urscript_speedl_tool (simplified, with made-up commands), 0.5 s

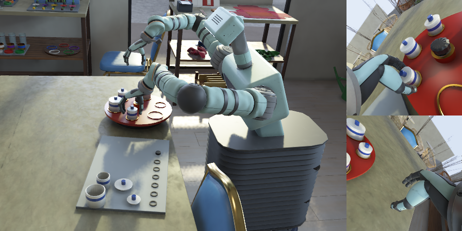R -140 615 1634, 0 100 0, -97 0 -24, 57, tips 13 4 105, 17 74 105, 3 74 105. L -117 686 1279, 0 100 0, 99 0 -11, 53, tips 13 -7 105, 18 -72 105, 3 -72 105. Base. Camera 765, 3 48 88, 100 -7 0

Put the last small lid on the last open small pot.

right: speedl(in_tool([0.000, 0.000, 0.000, 0.00, 0.00, 0.00]), a=5)
right: rq_move(73)
right: set_thumb([0.000, 0.000, 0.000])
right: set_index([0.000, 0.000, 0.000])
right: set_middle([0.000, 0.000, 0.000])
left: speedl(in_tool([-0.129, 0.027, -0.074, 0.00, 0.00, -0.08]), a=5)
left: rq_move(134)
left: set_thumb([0.000, -0.018, 0.000])
left: set_index([0.000, 0.018, 0.000])
left: set_middle([0.000, 0.018, 0.000])
set_base([0.000, 0.000, 0.000])
